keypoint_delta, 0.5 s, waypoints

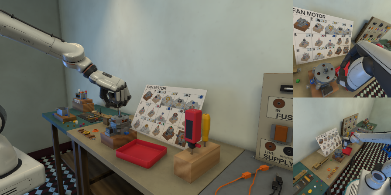R -134 183 779, 9 97 22, 100 -9 -4, 0, tips 24 55 155, 26 77 157, 9 62 97, -14 58 86, -31 57 78. Base. Camera 366, 0 17 99, 100 1 0

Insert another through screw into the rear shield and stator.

R502521499504500496504500494t500503498i501497498m500500500r500500500l501500500 B500500500
